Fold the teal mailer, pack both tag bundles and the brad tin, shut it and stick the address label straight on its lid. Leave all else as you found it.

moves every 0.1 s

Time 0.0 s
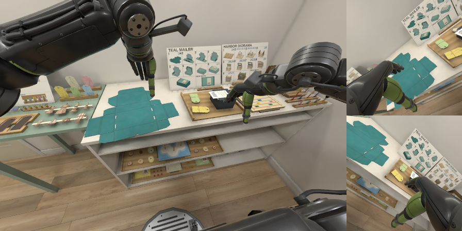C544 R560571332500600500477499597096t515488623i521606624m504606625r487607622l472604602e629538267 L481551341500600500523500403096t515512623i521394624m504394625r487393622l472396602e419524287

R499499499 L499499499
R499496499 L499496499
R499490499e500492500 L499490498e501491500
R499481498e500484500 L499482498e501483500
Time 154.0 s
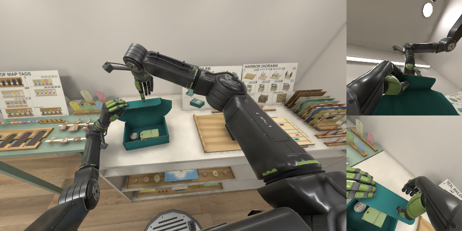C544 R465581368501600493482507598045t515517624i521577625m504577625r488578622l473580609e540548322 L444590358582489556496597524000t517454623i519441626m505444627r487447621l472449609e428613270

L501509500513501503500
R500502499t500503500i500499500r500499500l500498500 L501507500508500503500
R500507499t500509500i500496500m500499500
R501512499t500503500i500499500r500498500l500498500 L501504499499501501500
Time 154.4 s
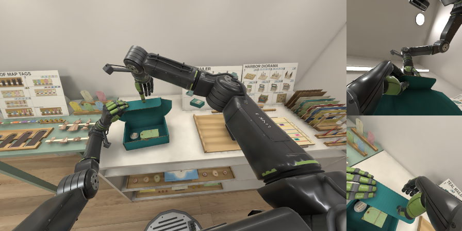C544 R465583368501600493482507598039t515521624i521575625m504577625r488578622l473579609e541548322 L444591358582485555494593535000t516454623i519442626m503444626r487447622l472449610e427607276

R501513499t501510499i500494500m500496500
R501513499t500499500i500499500m500501500r500498500l500498500 Li501523489r501507497l502502499
R501513499t500503500i500497500m500499500l500499500
R501511499t499494501i500502501
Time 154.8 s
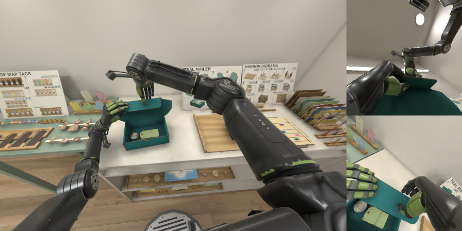C544 R465588368501600493482507598033t516525623i521572625m504576625r488576622l473577609e541552323 L444592358583485554494594535000t515458624i520446625m504446626r487447622l471448610e427606276

Rt499493501i500502500 Lt493479490i500519491r502508496l503503499
Rt499491501 Lt495476489i500516493m501509495l504503499
Rt499494501
hold
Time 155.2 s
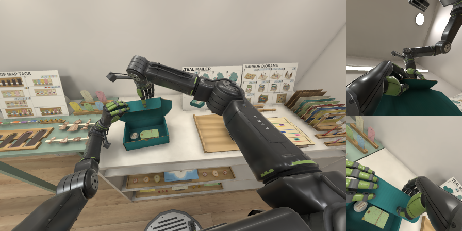C544 R466589368501600493482508598042t515517625i521574625m504575625r488575622l473577609e542553323 L444592358583485554494594535000t513459624i527448625m504447626r487447622l472447610e427606276

R500500499t500498500 L501499499500500500500t497475489i494510495m501508496
Rm500500501
Rt501501500
Lt499475489i496513494m500507497l504503498
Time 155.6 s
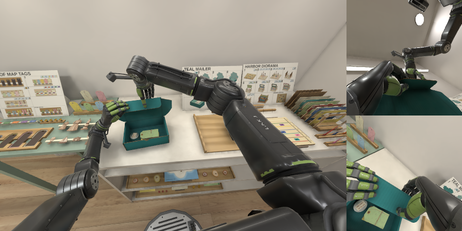C544 R465589367501600493482507598043t514516625i521575625m504575626r488575622l473577609e542552323 L444592358583485554493593535000t512459624i522447625m505447626r487447621l473448610e427607276

Rt501502500 L501499499500500500500
Rt501502500 Lt501475489i498514493m500507496l503502499
Rt501503500 Lt502475489l501501499
hold
Rt501503500 Lt501482493i498510496m500505498r501505497l500500499
Rt502504500 Lt500495498i499503499m500501499r500502499l500501500
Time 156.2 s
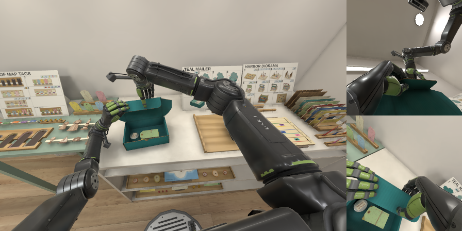C544 R465589367501600493482507598042t514517625i521575625m504575626r488575622l473577609e542552323 L444592358583485555493593535000t512460624i522447625m505447625r488447621l474447609e427606276

Lt500501500i500499500m500499500r500499500l500499501
Lt500503500i500497500m500497500r500497500l500497501
Rt502504499 Lt500506500i500494500m500495500r500495500l501494500
Lt502512499i500487500m500489500r500490500l500491500
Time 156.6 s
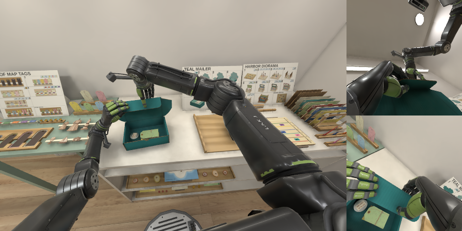C544 R465589367502600493482507598041t515518624i521575625m504575626r488575622l473577609e542552323 L444592358583485555493593535008t512465625i522442625m505442625r487443621l474442609e427606276

Lt502509500i499491501r500490500l499489500
Lt502505500i499496501
Rt502504500m500499499
Lt501500500
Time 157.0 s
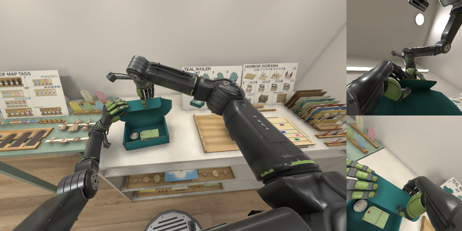C544 R465589367502600493482507598041t515519624i521575625m504575625r488575622l473577609e542552323 L444592358583485555493593535023t514472624i521435626m505434626r487434621l473433610e427607276

L498498498499500500500l499499500
L486499495496501500500m499500500
L474499492494501499500
Rt502504500 L465497489491500498500
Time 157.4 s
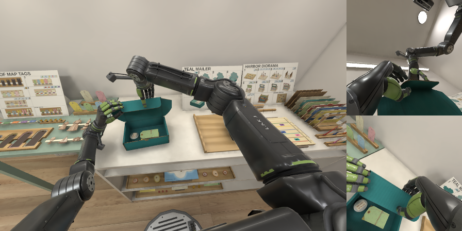C544 R465589367501600493482507598041t515519624i521575625m504575625r488575622l473577609e542552322 L437592356583488555495596529022t515472624i521435626m504434626r487434621l472432610e424607274

L464494488488500498500
Rm499499500 L470492488485500498500
Rm499498500 L477491490484500497500
L484493491486500497500
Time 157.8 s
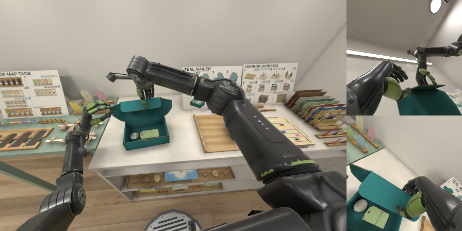C544 R466589367502600493482507598040t515519624i521575625m503575625r488575622l473577609e542553323 L424590351583497556499600507022t515472624i521435626m504434626r487434621l472432610e419612266

R501501499t501503500m500499500r500495499l500496500 L488493493488500498500
R501508500t501512498i500495500m501497500r500494499l500495500 L490494497489500498500e490503488
R500514502t502523494i500489498m501495498r500496499 L491493500488500497500
R500518502t503530491i500486497m501493498r500496499 L491493502485500497500
